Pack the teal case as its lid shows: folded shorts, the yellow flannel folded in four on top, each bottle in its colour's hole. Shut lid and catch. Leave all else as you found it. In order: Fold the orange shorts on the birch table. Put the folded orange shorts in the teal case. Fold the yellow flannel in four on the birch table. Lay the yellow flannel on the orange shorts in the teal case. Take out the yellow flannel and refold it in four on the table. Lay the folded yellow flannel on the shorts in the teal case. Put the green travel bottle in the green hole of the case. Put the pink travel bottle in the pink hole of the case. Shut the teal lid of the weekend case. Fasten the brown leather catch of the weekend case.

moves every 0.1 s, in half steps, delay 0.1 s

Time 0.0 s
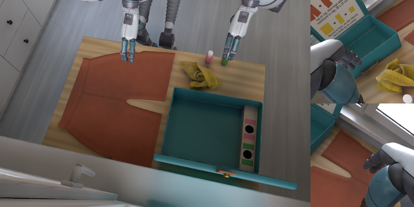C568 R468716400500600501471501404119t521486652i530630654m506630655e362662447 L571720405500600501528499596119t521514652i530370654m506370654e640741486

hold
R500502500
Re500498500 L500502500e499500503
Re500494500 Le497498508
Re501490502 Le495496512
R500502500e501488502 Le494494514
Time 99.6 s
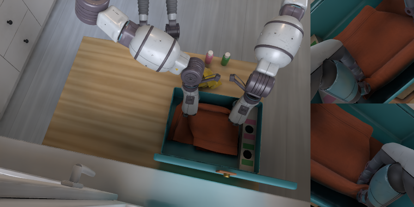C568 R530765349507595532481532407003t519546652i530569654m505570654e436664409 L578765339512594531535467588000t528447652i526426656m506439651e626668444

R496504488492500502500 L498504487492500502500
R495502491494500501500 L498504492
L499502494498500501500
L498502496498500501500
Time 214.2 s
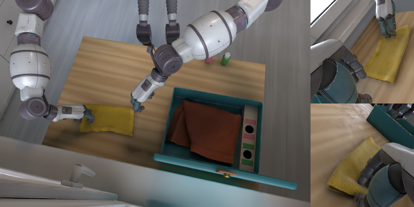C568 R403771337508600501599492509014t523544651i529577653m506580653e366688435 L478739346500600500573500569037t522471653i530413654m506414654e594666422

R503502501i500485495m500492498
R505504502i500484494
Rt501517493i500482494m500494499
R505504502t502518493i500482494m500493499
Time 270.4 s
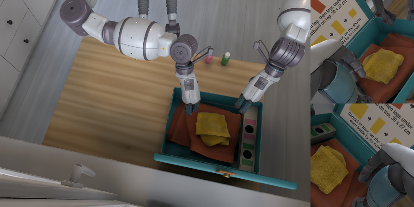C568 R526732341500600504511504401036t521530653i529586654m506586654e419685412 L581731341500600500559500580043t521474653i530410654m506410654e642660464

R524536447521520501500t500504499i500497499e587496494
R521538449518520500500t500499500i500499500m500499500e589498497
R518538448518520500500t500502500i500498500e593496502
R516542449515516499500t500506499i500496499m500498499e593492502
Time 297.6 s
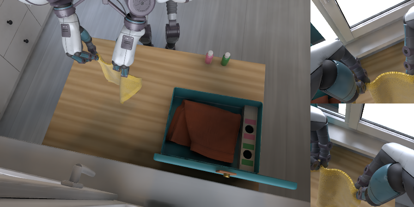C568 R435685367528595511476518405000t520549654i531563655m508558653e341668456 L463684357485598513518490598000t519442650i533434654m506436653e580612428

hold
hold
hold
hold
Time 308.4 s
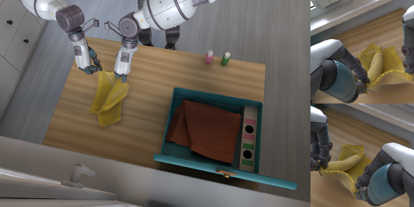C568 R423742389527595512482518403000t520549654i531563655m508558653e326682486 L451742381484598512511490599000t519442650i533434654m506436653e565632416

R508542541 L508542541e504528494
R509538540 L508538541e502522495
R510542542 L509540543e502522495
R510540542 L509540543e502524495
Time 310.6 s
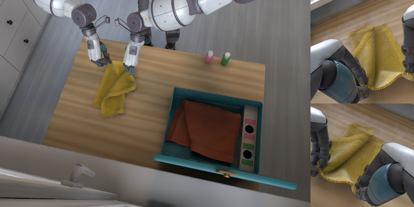C568 R427763412527595512482518403000t520549654i531563655m508558653e323686496 L455763404484598512511490599008t522456653i530427654m506428654e565646413

Lt499500499i500499500m500498500
L500498500t499500500i500498500m500497500
hold
hold
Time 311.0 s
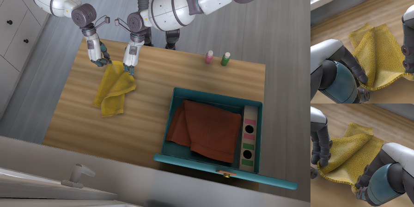C568 R427763412527595512482518403000t520549654i531563655m508558653e323686496 L455763404484598512511490599014t521460653i530425654m506425654e566646413

Lt500502500i500498500m500498500
L500496500t500503500i500497500m500496500
L499494498t500501500i500499500m500499500
L501488497t500504500i500497500m500496500
L503482496t500501500i500499500m500499500
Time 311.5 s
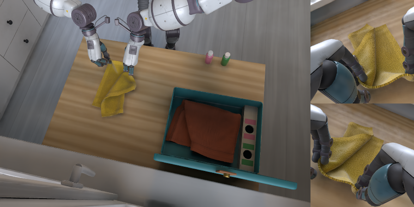C568 R427763412527595512482518403000t520549654i531563655m508558653e323686496 L455762403484598512511490599020t521462653i530422654m506422654e566646414

L504474495500504500500t500505500i500495500m500495500
L505472493497508499500t500501500i500499500m500499500e513474507
L507474487495520498500t500504500i500496500m500496500e512466510
L507478483492530497500t500501500i500499500m500499500e514466511
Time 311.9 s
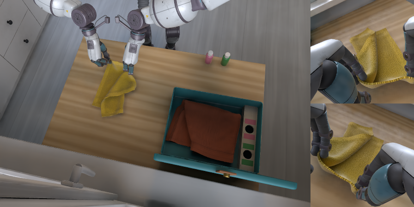C568 R427763412527595512482518403000t520549654i531563655m508558653e323686496 L456757402485598511515491598027t521466653i530418654m506418654e568642415

L510480475491534496500t500504500i500496500m500496500e520464512
L510482472489536497500t501501500i500499500m500499500e520468512
L510488472491536496500t501504500i500496500m500496500
L509484469489536497500t500505500i500494500m500495500
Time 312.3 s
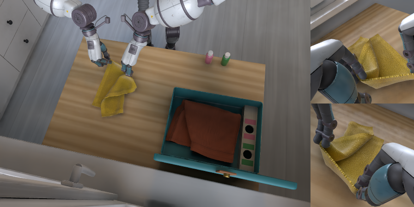C568 R427763412527595512482518403000t520549654i531563655m508558653e323686496 L458754397490599508539497592032t521468653i530415655m506416654e571636417

L508494471492536497500m500494500
L504498473493536499500i500497500m500497500e522494507
L502500474494536501500t500501500i500501500e525506505
L503502476494536501500e513500504
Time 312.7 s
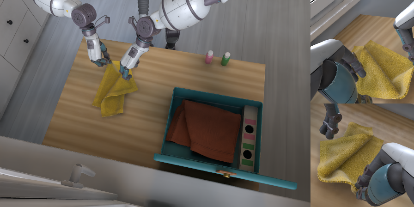C568 R427763412527595512482518403000t520549654i531563655m508558653e323685496 L460752391494600504561501579042t521473653i530410655m506410654e574631419

L503504476496536500500i500501500e497484504
R500500500 L502506477495536498500e481470503
L500506478495536498500
L500510478496538500500
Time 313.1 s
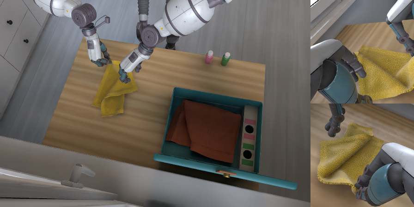C568 R427763412527595512482518403000t520549654i531563655m508558653e323685496 L460753387495600501579503561042t521473653i530411655m506410654e573629419

L501512475496538500500
L500514478496536500500
L498514483496528500500
L498512487497520499500
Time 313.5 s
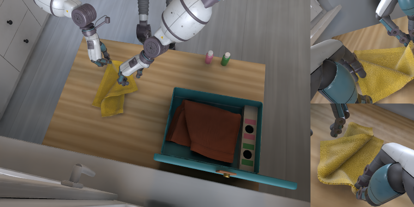C568 R427763412527595512482518403000t520549654i531563655m508558653e323686496 L460756382495600499592505538042t521473653i530411655m506410654e563621419

L501508493499512498500
hold
L501500502500500500500
hold
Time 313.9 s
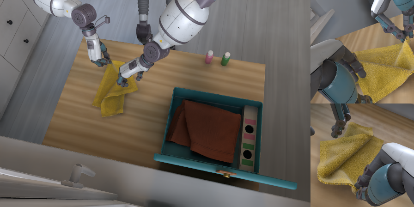C568 R427763412527595512482518403000t520549654i531563655m508558653e323686496 L460757381495600499595505531042t521473653i530411655m506410654e556619419

L500500500
L500502500t500499500i500501500m500501500
L500508500500498500500t500497499
L504516503500494500500t501492499i500504500m500502500
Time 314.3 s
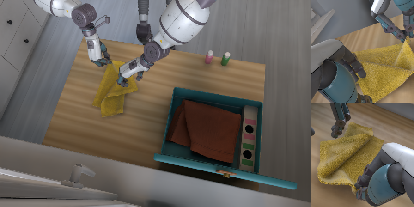C568 R427763412527595512482518403000t520549654i531563655m508558653e323685496 L460757381495600499595505532041t521473653i530412655m506411654e557619419

L505526504500490500500t500498500i500502500m500502500
L506534504498488501500t500497500i500503500m500501500
L504540503498490501500t501491498i500507498m500504499
L502540499t500501500i500500501m500501500
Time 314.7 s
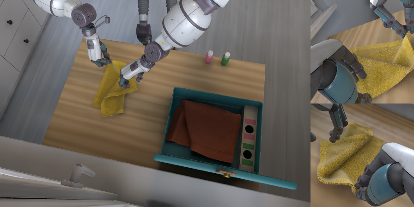C568 R427763412527595512482518403000t520549654i531563655m508558653e323685496 L461763381495600498592505538034t521468653i530415654m506413654e563627417

L499532498500498500500i500498500
L498522501i500496501
hold
L500504500
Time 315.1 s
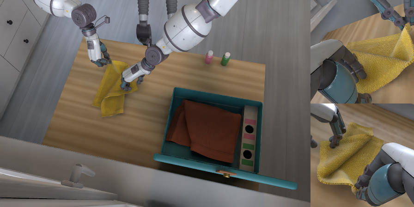C568 R427763412527595512482518403000t520549654i531563655m508558653e323685496 L461769381495600498592505539034t521469653i530414655m506414654e566636416

L502500499t500501500
hold
L500500500
L498502501
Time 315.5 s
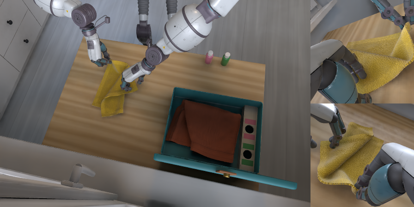C568 R427763412527595512482518403000t520549654i531563655m508558653e323685496 L461769381495600498592505539035t521470653i530414655m506414654e567637415

L500504500
L500504500
L500504500
L500504500
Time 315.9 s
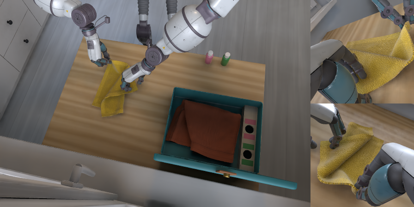C568 R427763412527595512482518403000t520549654i531563655m508558653e323685496 L461770381495600498592505539035t521470653i530414655m506414654e567637415

L500504500
hold
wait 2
L499500498t500497500i500503500m500503500
L497500499t500495499i500504499m500501500
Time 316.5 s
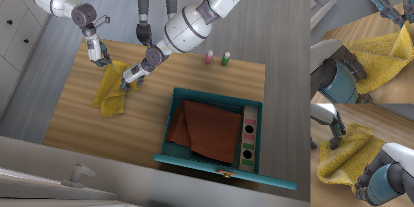C568 R427763412527595512482518403000t520549654i531563655m508558653e323685496 L461770381495600498592505539035t521470653i530414655m506414654e567638415

L496500497t500499500i500501500
L495500498t500498500i500503500m500502500
L496500497t500498501i500503501m500504501
L496500497i500504500m500504500
